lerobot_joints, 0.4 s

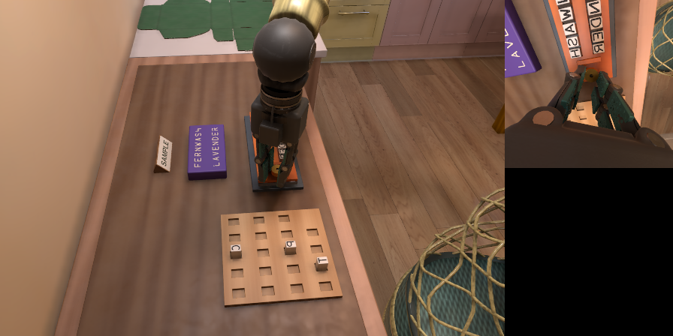R joints 115 14 60 104 -70 -63 1, 667 99 59, 0 0 -100, -98 22 0, 22. Torso joints 527. Camera 630 606 555, 11 -71 -70, -99 -16 1
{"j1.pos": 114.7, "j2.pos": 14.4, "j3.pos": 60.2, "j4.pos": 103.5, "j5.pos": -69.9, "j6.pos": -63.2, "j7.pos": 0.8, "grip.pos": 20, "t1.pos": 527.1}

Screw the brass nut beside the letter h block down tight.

{"j1.pos": 119.0, "j2.pos": 12.0, "j3.pos": 54.1, "j4.pos": 102.5, "j5.pos": -64.2, "j6.pos": -58.2, "j7.pos": 46.4, "grip.pos": 10, "t1.pos": 527.7}
